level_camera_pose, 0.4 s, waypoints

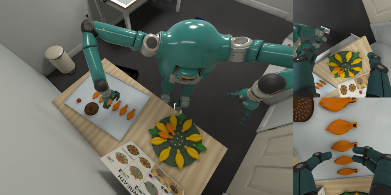R -278 862 373, 0 100 0, 60 0 80, 45, tips 0 -32 130, 12 31 131, -12 30 131. L 409 652 240, 1 100 0, 24 0 -97, 126, tips 0 75 145, 12 -74 147, -12 -74 147. Base. Camera 1711, -4 90 43, 100 5 0
R431715343500600500560500580045t500500500i500500500m500500500 L602663310501600500524500403126t500500500i500500500m500500500 B500500500

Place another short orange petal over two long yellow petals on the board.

R408717357500600500600500501045m500500501
